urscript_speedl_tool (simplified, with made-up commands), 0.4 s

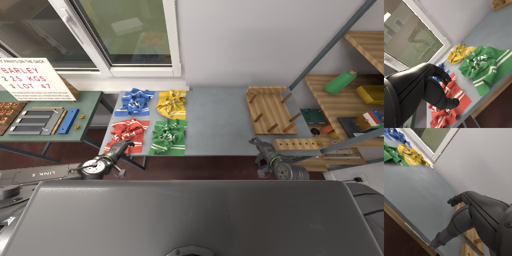R 302 600 194, -2 98 21, -13 -21 97, 81, tips 13 -11 103, 20 88 105, 6 89 105, -8 34 55, -18 33 50. L -298 599 195, 3 98 20, -14 21 -97, 40, tips 13 -13 105, 20 -66 105, 5 -66 105, -8 -34 56, -18 -33 50. Base. Head 0 62. Camera 761, 0 88 47, 100 0 0

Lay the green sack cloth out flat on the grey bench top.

right: speedl(in_tool([0.000, -0.001, -0.001, 0.00, 0.00, 0.00]), a=5)
right: rq_move(0)
right: set_thumb([0.000, 0.000, 0.000])
right: set_index([0.000, 0.000, 0.000])
right: set_middle([0.000, 0.000, 0.000])
right: set_ring([0.000, 0.000, 0.000])
right: set_little([0.000, 0.000, 0.000])
left: speedl(in_tool([0.000, 0.001, -0.001, 0.00, 0.00, 0.00]), a=5)
left: rq_move(128)
left: set_thumb([0.000, 0.000, 0.000])
left: set_index([0.000, 0.000, 0.000])
left: set_middle([0.000, 0.000, 0.000])
left: set_ring([0.000, 0.000, 0.000])
left: set_little([0.000, 0.000, 0.000])
set_base([-0.084, 0.165, 0.001])
set_head([0.00, 0.00])
